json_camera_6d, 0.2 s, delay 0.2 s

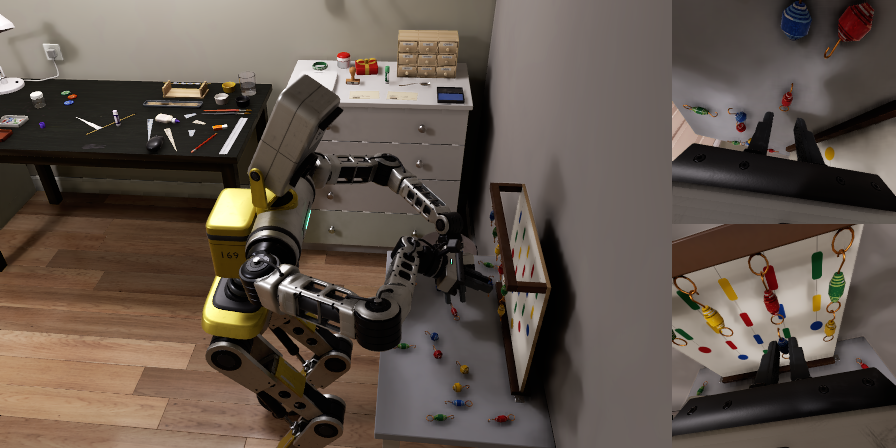R 355 143 1382, 92 37 15, -12 61 -79, 14. L 329 206 1615, 10 99 6, 99 -10 9, 30. Base. Camera 1205, -3 -80 -61
{"right": {"position": [0.355, 0.143, 1.382], "rotation": [0.382, -0.705, -0.598, -0.115, 0.606, -0.787], "gripper": 0.014}, "left": {"position": [0.329, 0.206, 1.615], "rotation": [-0.097, -0.054, 0.994, 0.991, -0.102, 0.091], "gripper": 0.030}, "base": [0.000, 0.000, 0.000]}

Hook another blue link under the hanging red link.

{"right": {"position": [0.374, 0.145, 1.381], "rotation": [0.374, -0.709, -0.597, -0.115, 0.603, -0.789], "gripper": 0.009}, "left": {"position": [0.330, 0.228, 1.633], "rotation": [-0.096, -0.054, 0.994, 0.991, -0.102, 0.091], "gripper": 0.030}, "base": [0.000, 0.000, 0.000]}
